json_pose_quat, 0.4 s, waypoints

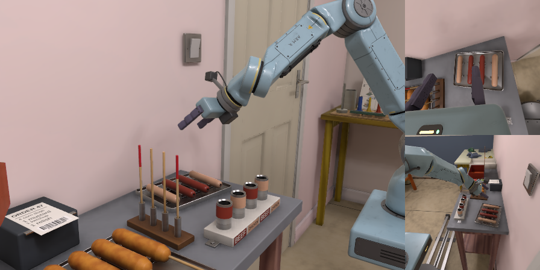R 549 335 186, 75 9 -66, -1 -99 -14, 72. Base. Camera 36 1100 386, 54 -81 -24, -83 -56 1
{"arm": {"position": [0.549, 0.335, 0.186], "rotation": [0.063, -0.910, 0.033, -0.408], "gripper": 0.072}, "base": [0.000, 0.000, 0.000]}

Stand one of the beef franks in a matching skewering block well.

{"arm": {"position": [0.497, 0.342, 0.140], "rotation": [-0.031, -0.948, 0.094, -0.303]}}
